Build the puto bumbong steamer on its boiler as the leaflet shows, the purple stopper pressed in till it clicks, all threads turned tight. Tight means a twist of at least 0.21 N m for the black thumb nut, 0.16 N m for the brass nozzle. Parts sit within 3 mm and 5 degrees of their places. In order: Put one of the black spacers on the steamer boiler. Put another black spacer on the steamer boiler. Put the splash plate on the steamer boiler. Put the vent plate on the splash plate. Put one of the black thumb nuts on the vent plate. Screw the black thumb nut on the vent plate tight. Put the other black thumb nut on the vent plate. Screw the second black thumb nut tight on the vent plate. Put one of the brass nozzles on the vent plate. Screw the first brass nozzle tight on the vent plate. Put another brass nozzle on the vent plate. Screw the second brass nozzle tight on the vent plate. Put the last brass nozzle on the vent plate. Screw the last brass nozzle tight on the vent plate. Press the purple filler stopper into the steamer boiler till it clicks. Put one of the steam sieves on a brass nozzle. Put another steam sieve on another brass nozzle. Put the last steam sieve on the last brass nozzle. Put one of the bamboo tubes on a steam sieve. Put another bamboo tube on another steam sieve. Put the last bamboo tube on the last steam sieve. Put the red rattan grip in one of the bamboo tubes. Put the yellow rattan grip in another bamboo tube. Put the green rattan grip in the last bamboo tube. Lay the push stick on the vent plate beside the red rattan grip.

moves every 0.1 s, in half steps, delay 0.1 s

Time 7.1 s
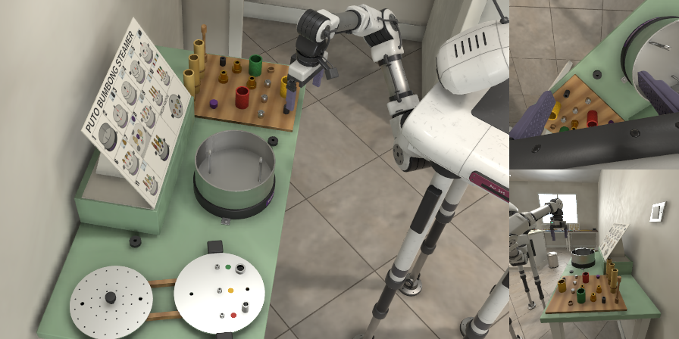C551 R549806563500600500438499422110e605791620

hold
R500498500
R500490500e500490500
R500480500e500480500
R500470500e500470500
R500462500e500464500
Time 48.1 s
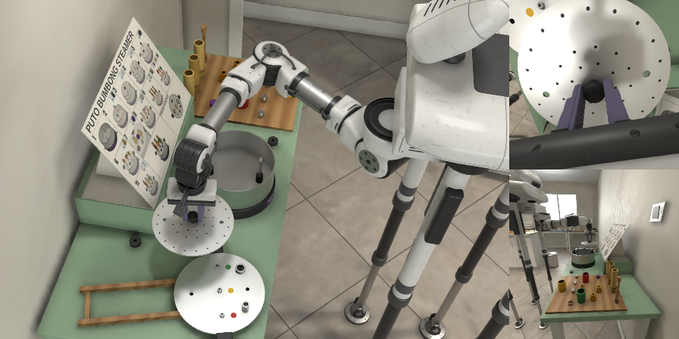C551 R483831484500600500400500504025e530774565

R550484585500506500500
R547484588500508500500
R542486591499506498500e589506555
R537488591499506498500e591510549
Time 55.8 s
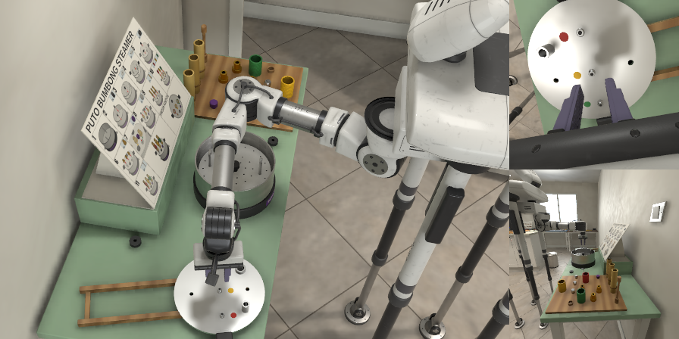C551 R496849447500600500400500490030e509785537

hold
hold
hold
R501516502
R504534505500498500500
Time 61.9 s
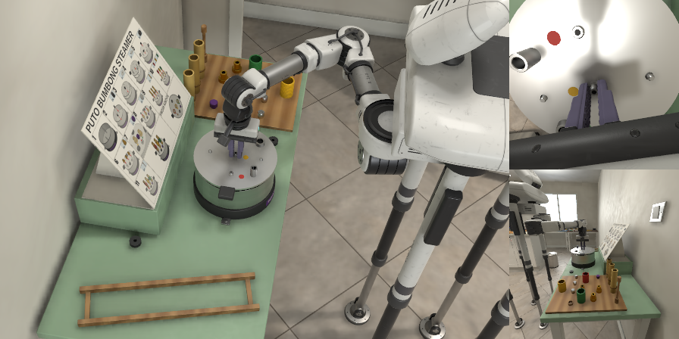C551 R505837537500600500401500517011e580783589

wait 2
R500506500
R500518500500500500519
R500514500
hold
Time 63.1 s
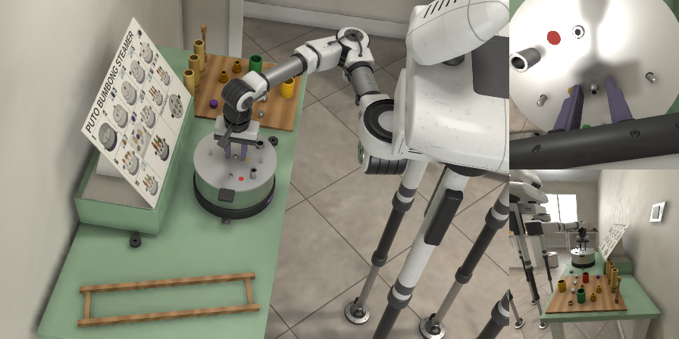C551 R505839537500600500401500517030e580785589

R498458496500500500519
R494458483
R487472464500498500500
R477490438500496500500
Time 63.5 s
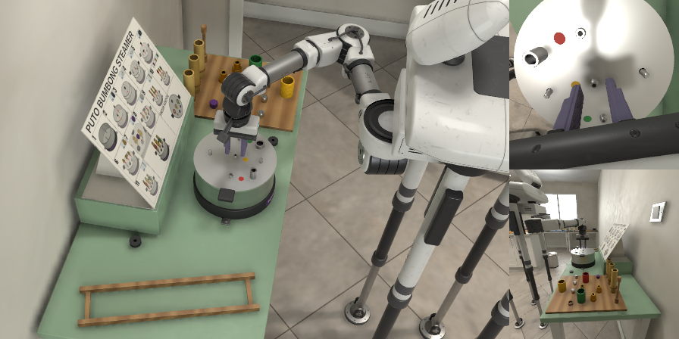C551 R504832534499600500401499516044e576780588

R468502420500494500500
R459502411500494500500
R453498412500494500500
R445496413500494500500
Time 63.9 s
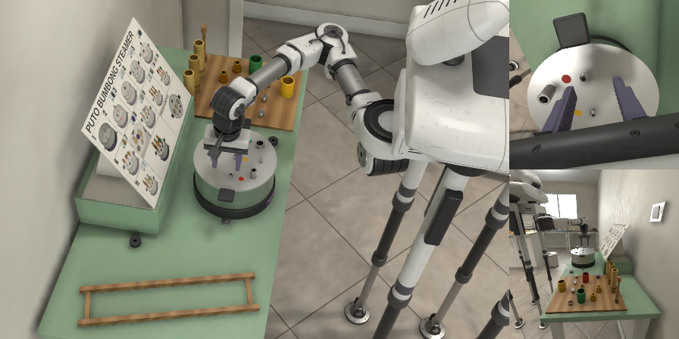C551 R496832517500600500401500512049e556778582

R438496419500494500500e401500448
R430496425498492501500
R424496430499492503500
R418496440501494502500
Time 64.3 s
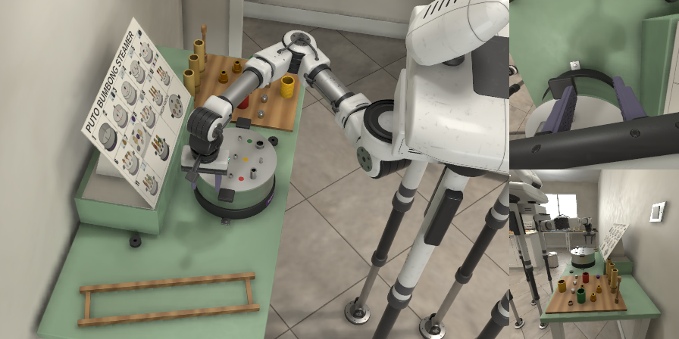C551 R482831500500600500400500507049e536778570

R412496447501494502500
R408496456501492502500
R405498464504492500500
R404502475516494501500
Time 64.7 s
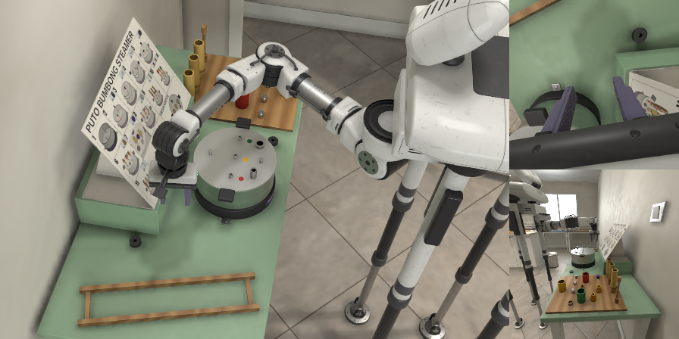C551 R463830489500600501400500502049e521776555

R409506486526494503500
R420508494530496503500
R436514500530496501500
R454532502521498503500
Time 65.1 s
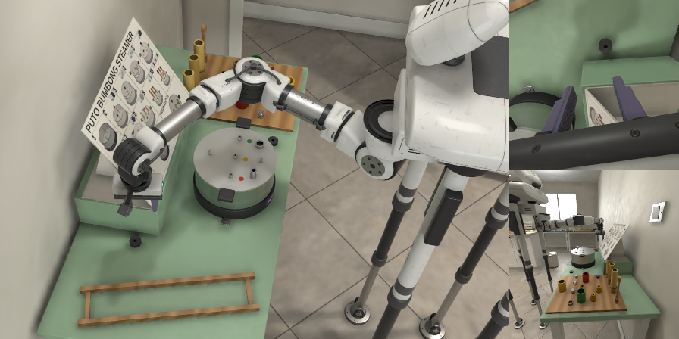C551 R445831486500598519400500499049e509773536

R473554504514498502500
R488576503
R496588502
R499586503
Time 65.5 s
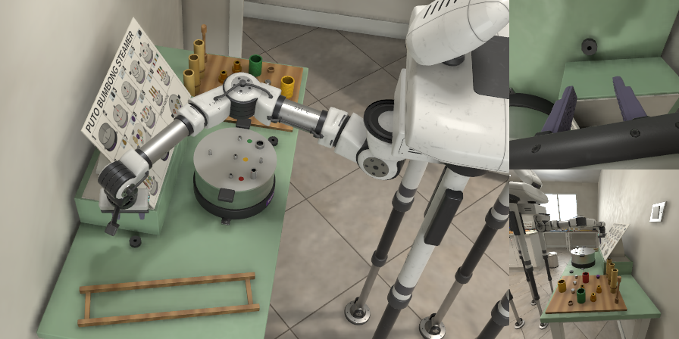C551 R440844486499596527400500497049e507780531

R500574500
R502554499
R500534500
R501516502
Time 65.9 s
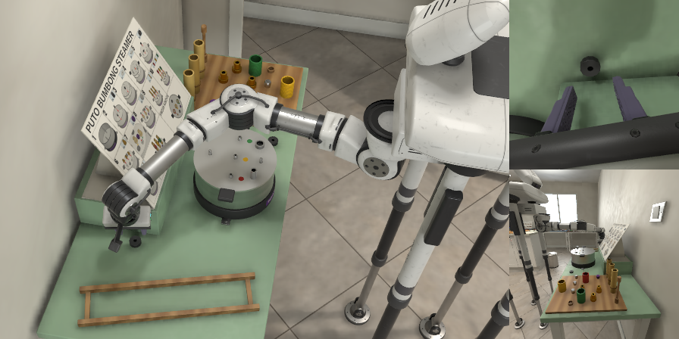C551 R440859486499596527400500497049e506786530

R500504500
R500500500
hold
hold
R502522499
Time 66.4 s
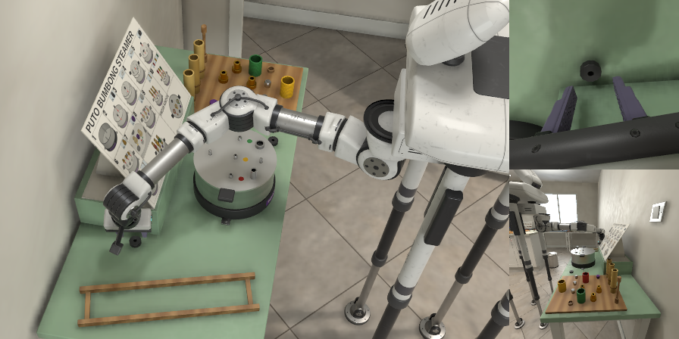C551 R440860486499596527400499497049e506787530

R504544498
R504548498
R502534499
R500516500
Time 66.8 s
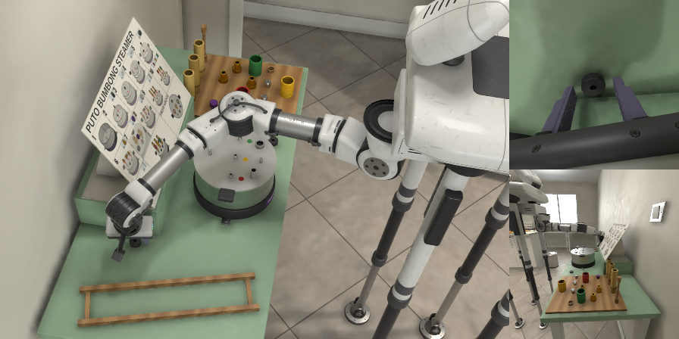C551 R440868486499596527400499497049e506791530

R500506500
hold
R500500500500500500460
R501500502500500500460
R501500502500500500460
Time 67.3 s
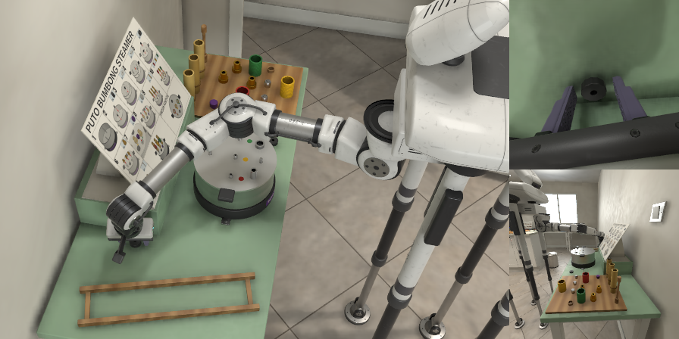C551 R440869486499596527400499497049e506791530

R500500500
R500500500500500500465
hold
R500500500
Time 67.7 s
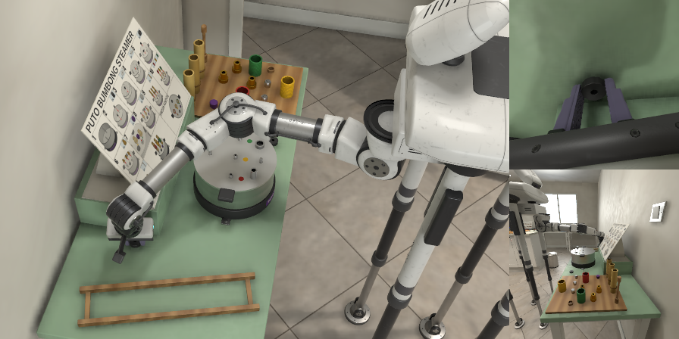C551 R440869486499596527400499497029e506791530

hold
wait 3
R500474500
R500446500
R500428500e502468508
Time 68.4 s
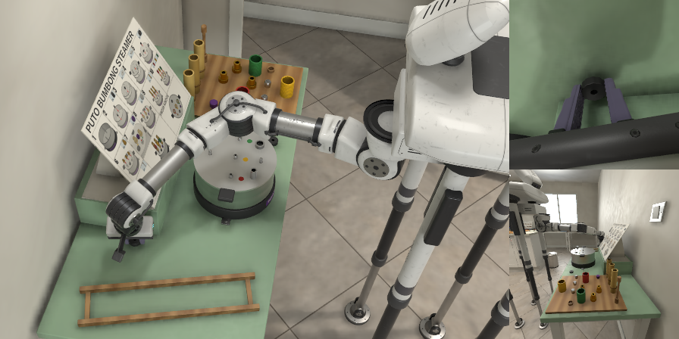C551 R440864486499596527400499497029e506788530

R500422500e503466507
R500418500e503462505
R500416500
R500418500
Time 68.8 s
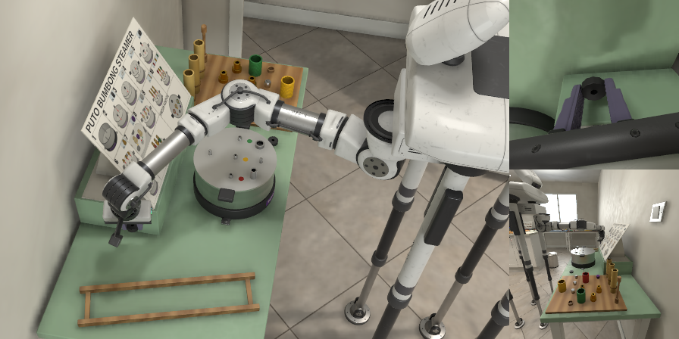C551 R441846486499596527400499497029e507780532

R503418501
R516424506500492500500
R531428509500482500500
R552438515500472500500
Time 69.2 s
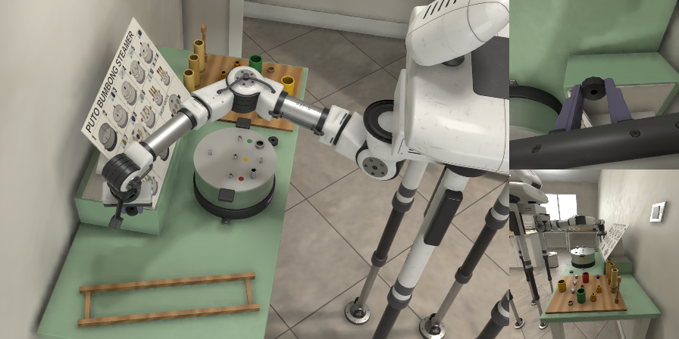C551 R444830487496596527400499491029e510771536

R570448521502462499500
R582468531501452497500
R586484540499446498500
R583496548499444498500
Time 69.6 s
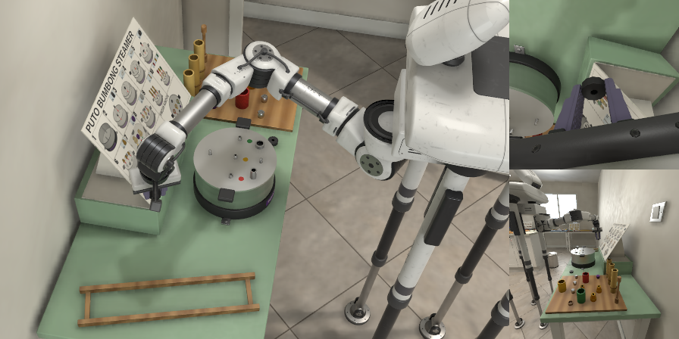C551 R460822493487596525409499458029e521765552

R580500555501442497500e578508591
R573502563501440497500e587512589
R564504569499440498500e600514587
R555506578499440498500e608522581
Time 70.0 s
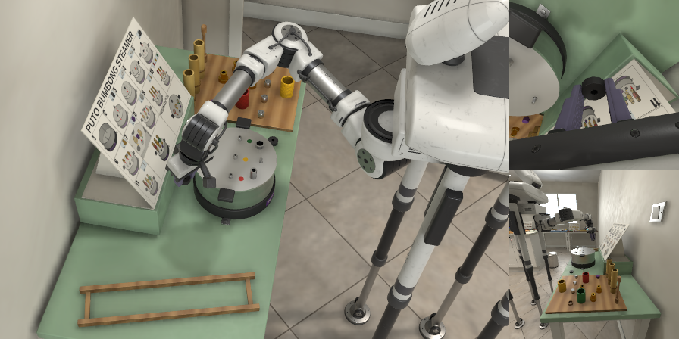C551 R476822506478596517436499423029e540766571

R546504582500440500500e616530575
R537502586500442500500e616532561
R528498586500446500500e609532547
R520494582502454499500e591526532
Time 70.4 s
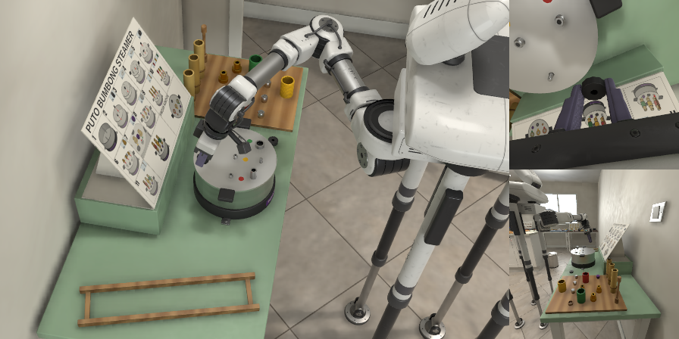C551 R485822525473596506474499403029e565773585

R512494572502460499500
R508500558500466500500
R505506547500474500500
R503516530500484500500
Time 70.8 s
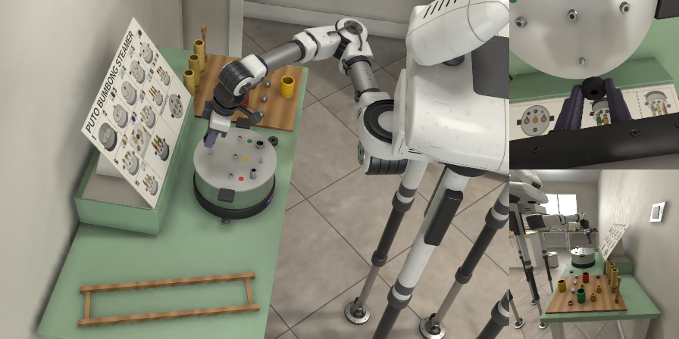C551 R487822538472596500499499400029e578778588

R502522514
R500516504503498501500
hold
R500500500500500500500
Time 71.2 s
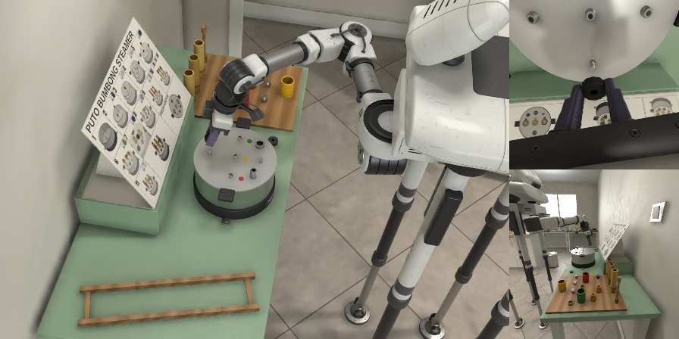C551 R487825540472596500503501400029e580780588

hold
hold
hold
R500520500
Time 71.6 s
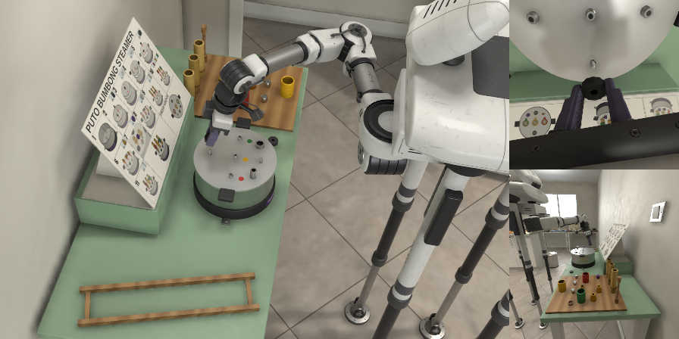C551 R487825540472596499502500400029e580780588

R501538497
R501540497
R500530500
R500524500
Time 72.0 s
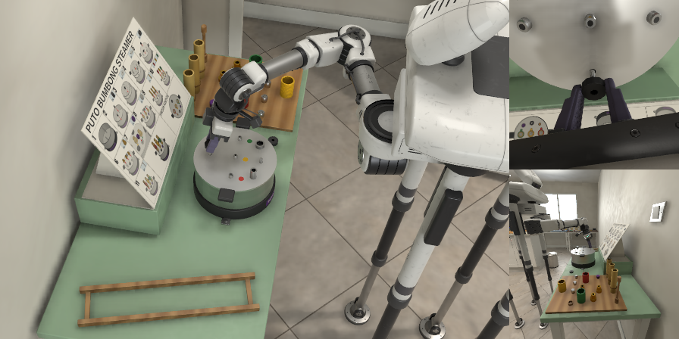C551 R487833540472596499502500400029e580783589

R500520500
R500518500
R502518499
R502510499
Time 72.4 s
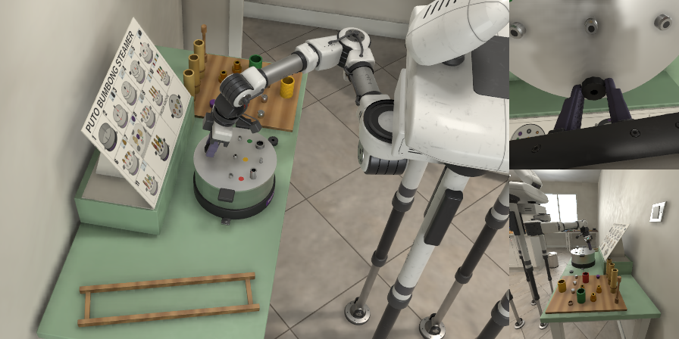C551 R487837540471596500502500400029e580785589

hold
hold
R502502499499500498511
hold
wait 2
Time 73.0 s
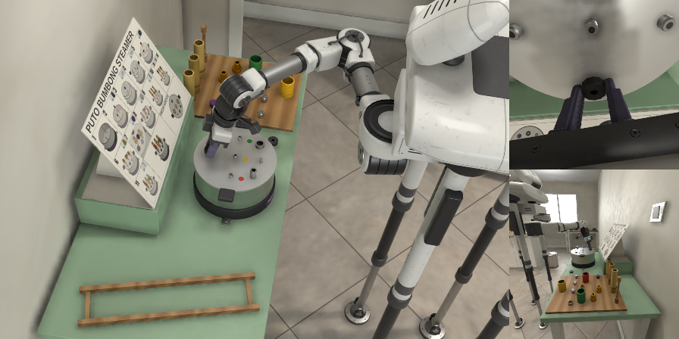C551 R487837540472596500502500400034e580785589

hold
hold
R500500500498500496500
R500500500500500491500
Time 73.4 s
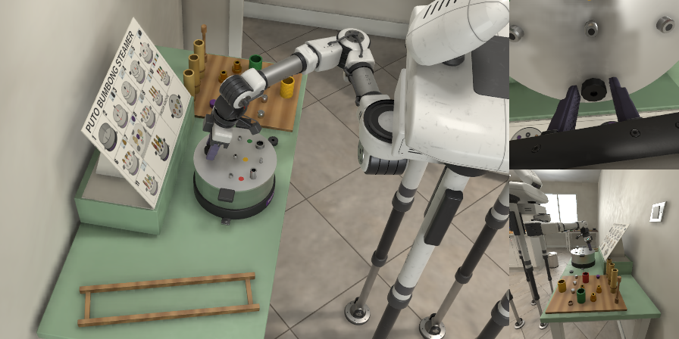C551 R487837540473596499502499400040e580785589

R501500502500500482500
R503502501501500475500
R502502499502498472500
R500500500502498477500
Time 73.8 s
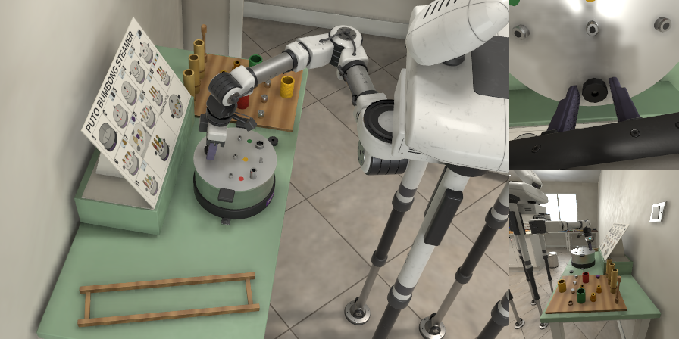C551 R488838540489599500503500400040e572782587

R500500500500500482500
R500500500500500487500
R500500500501500493500
hold
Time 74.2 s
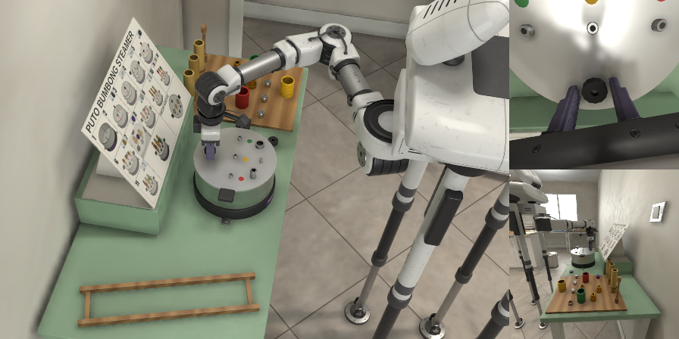C551 R487838540499600500503500400040e566780586

hold
R501500502500500500460
hold
R500500500
hold
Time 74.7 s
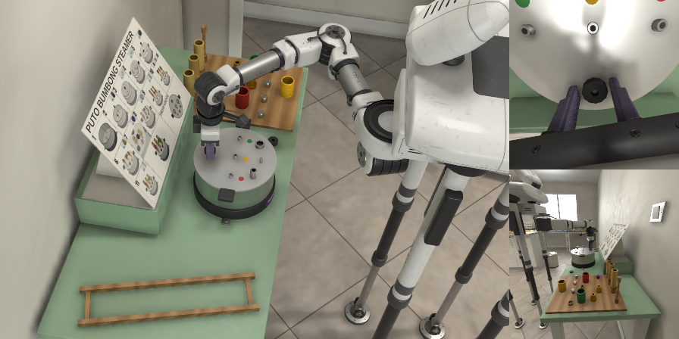C551 R488838540499600500503500400029e566780586

hold
hold
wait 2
R500500500500544500500
R500500500500588500500e500498500
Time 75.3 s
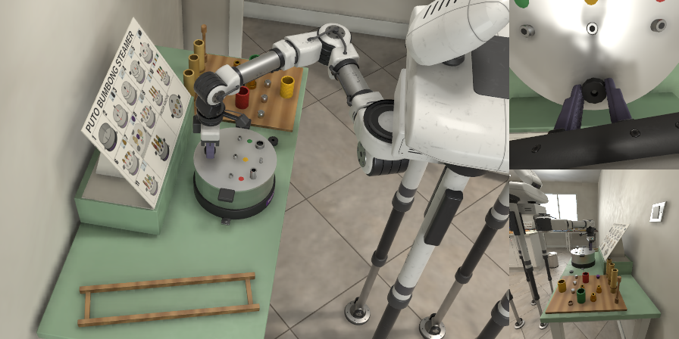C551 R488838540499600500490500400029e566779586

R500500500500604500500
R500500500499604498500
R501500502499604498500
R501500502500604500500
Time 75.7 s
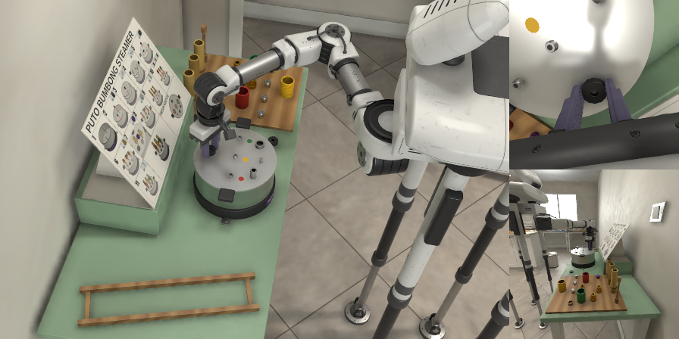C551 R488838539499600500424500436029e566778585

R501500502498606501500
R501500502498606501500
R501500502498604501500e505498502
R501500502498604501500
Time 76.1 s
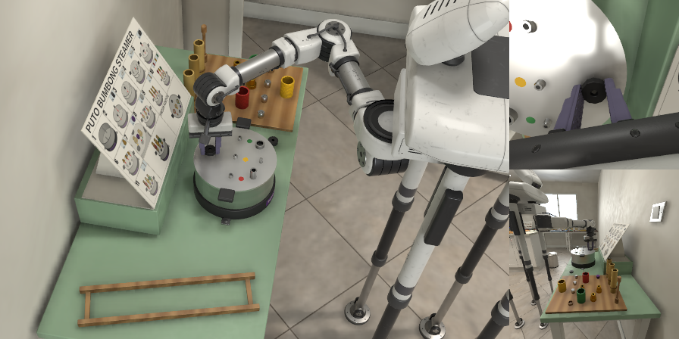C551 R487838539499600500400499508029e566776585

R501500502498606501500
R501500502498606501500
R503500501498606501500
R503500501498604501500
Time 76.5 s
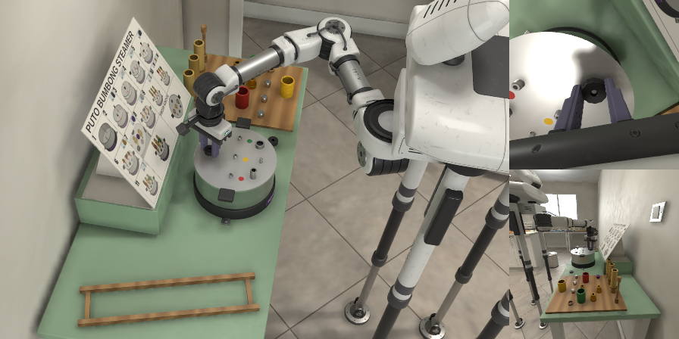C551 R487838539499600500435499576029e566774585

R503500501500604500500
R503500501500606500500
R503500501498606501500
R503500501500604500500e504492500
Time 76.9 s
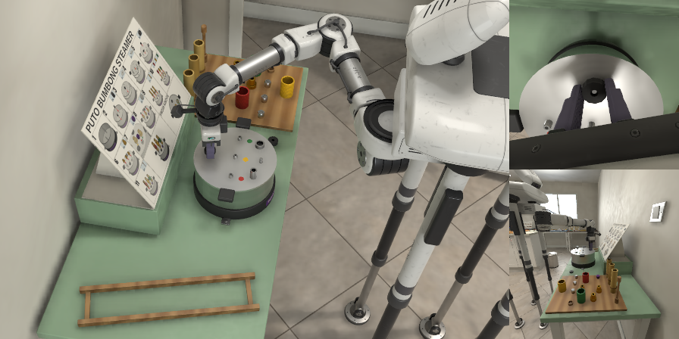C551 R487838540499600500508500600029e566771585

R503500501500604500500
R503500501497606499500
R503500501497606499500
R503500501500604500500
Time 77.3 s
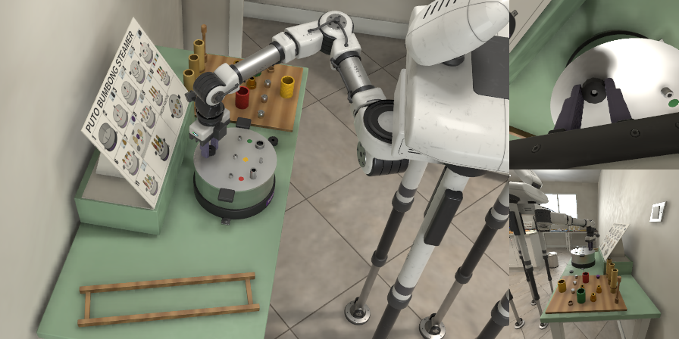C551 R487838540499600500576500565029e566768584

R502500499498604501500
R502500499498606501500
R502500499498606501500e501488497
R502498499498604501500
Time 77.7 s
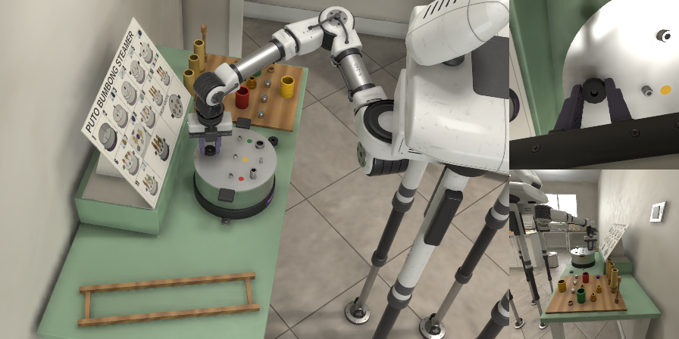C551 R487838540499600500600501493029e566764583

R502498499498604501500
R502498499498598501511
R502498499498562501500
hold
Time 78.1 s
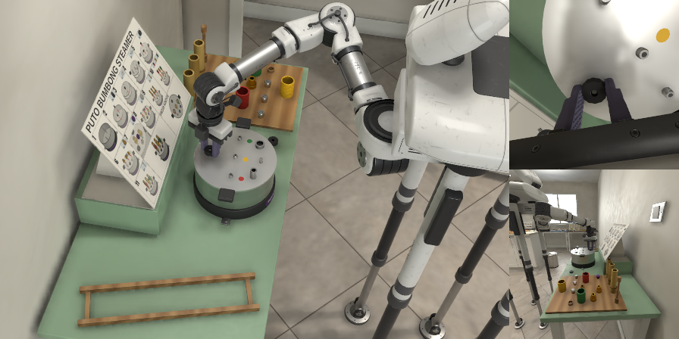C551 R487838540500600500575501434030e566760582

hold
R500500500500492500500
R500502500500456500500
R500500500500416500500
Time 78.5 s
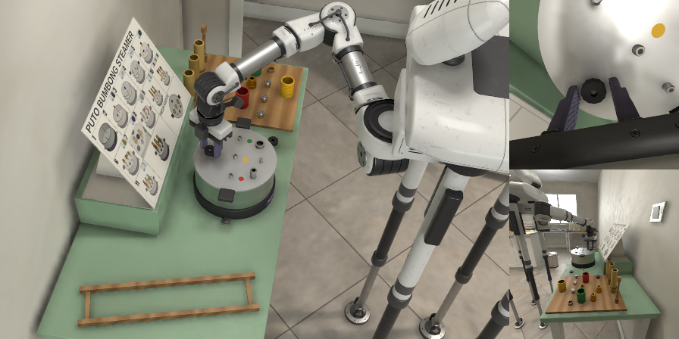C551 R488838540499600500583501444040e566761582

R500500500500398500500
R498500501500394500500
R498500501500394500500e501524506
R500500500500394500500
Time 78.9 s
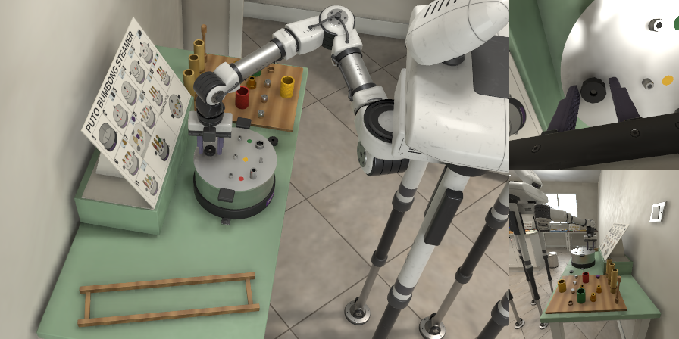C551 R488838540500600500598500518040e566765583

R500500500501394502500
R500500500501394502500
R500500500500394500500
R500500500500394500500
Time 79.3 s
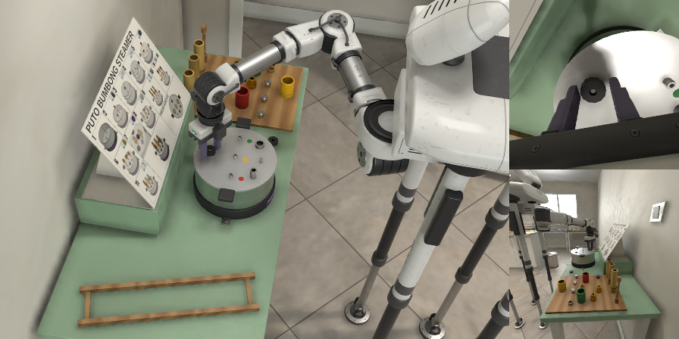C551 R488838540499600500557501582040e566769584

R500500500500394500500
R500500500500394500500
R500500500501394502500
R500500500501394502500e499522503
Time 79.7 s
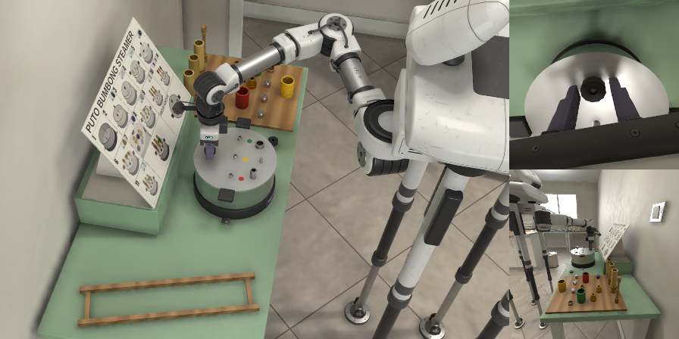C551 R488838540499600500481500598040e567772585

R500500500500394500500
R499500498500394500500
R500500500500392500500
R500500500500392500500
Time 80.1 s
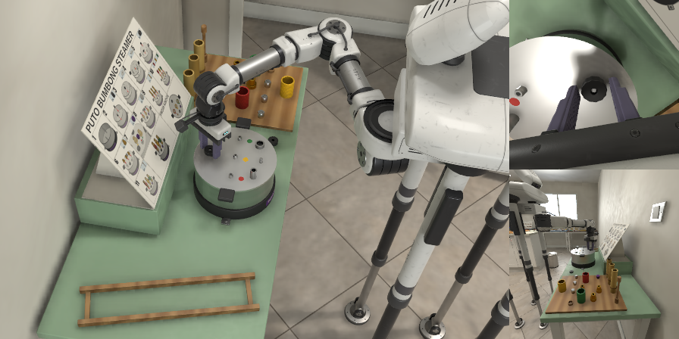C551 R488837540499600500417500555040e566775585

R500500500501394502500
R500500500501394502500
R500500500502394499500
R500500500502394499500
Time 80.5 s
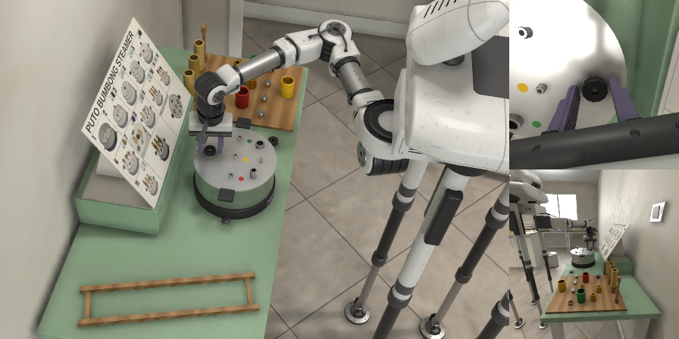C551 R488837540499600500402499479040e566777585

R500500500500394500500
R500500500500394500500
R500500500500394500500
R500500500500394500500
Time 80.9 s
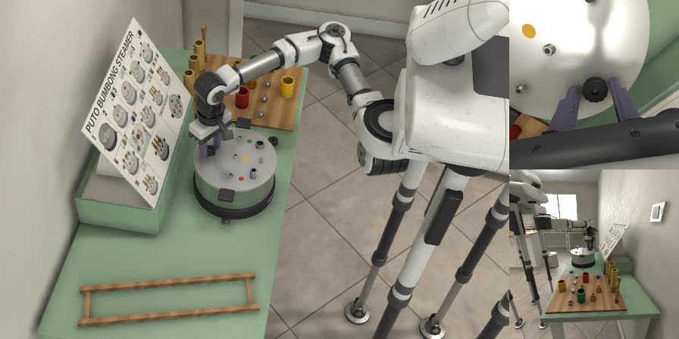C551 R488837540499600500446499416040e566779586

R500500500500394500500
R500500500500402500500e501514502
R500502500500438500500
hold
